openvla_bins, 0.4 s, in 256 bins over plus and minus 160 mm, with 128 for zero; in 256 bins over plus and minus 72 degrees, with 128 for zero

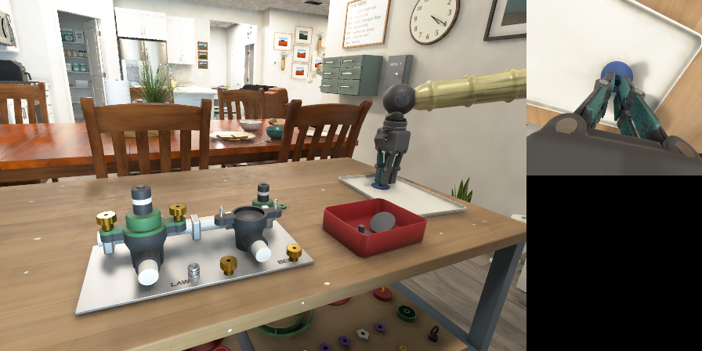R 374 6 901, -4 95 31, -37 -30 88, 11. Camera 1105, 4 -95 -31

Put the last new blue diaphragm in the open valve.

108 100 98 128 128 128 21
